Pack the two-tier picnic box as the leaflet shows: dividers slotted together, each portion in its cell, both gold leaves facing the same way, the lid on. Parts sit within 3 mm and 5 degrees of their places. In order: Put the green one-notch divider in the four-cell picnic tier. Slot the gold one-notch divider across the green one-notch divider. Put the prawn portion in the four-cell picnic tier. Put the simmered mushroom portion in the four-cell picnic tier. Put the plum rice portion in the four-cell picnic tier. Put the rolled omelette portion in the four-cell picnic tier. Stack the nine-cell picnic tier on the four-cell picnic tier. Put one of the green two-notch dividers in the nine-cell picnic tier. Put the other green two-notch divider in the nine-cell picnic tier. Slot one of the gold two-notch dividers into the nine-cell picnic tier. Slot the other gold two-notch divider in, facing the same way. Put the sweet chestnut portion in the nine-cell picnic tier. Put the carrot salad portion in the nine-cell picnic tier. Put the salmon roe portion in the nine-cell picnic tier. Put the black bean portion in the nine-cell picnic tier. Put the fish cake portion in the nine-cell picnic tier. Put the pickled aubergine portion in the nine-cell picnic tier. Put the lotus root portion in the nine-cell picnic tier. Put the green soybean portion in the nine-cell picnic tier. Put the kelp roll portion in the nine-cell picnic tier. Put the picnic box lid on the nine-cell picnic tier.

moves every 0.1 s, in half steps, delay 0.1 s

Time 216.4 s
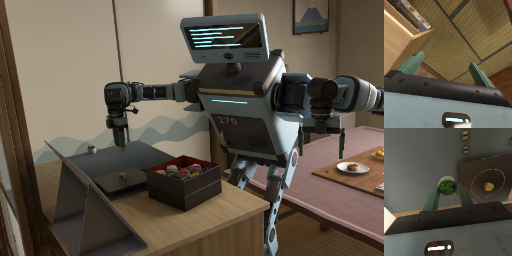C516 R417623644500600500562500422043e418580721 L600611543500600500593500464110e666577574

R587490439500464500500e490492425
R589488440500464500500
R589488440501466498500
R587488441499466498500
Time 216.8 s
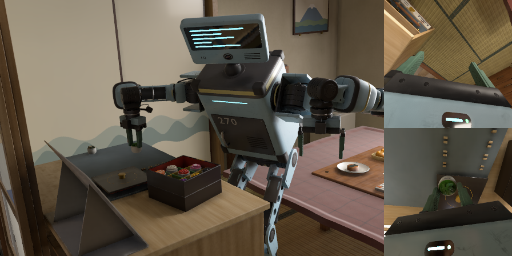C516 R439620629500600500582501443043e416579699 L600611543500600500593500464110e666578574

R587490441498466499500
R589490440498466499500
R587490439500466500500e523490403
R587490441500464500500e528488406
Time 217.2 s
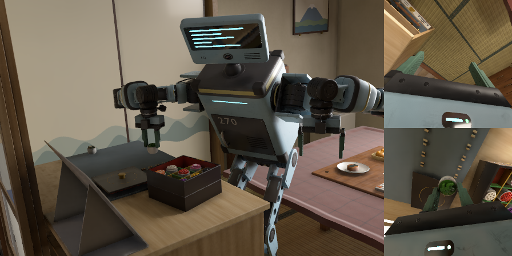C516 R458618616500600500594500466043e419578678 L600611543500600500593500464110e666577574

R589494442500464500500e534492408
R586498443501468498500e542498408
R577498447498470499500e540496424
R562500457498474499500
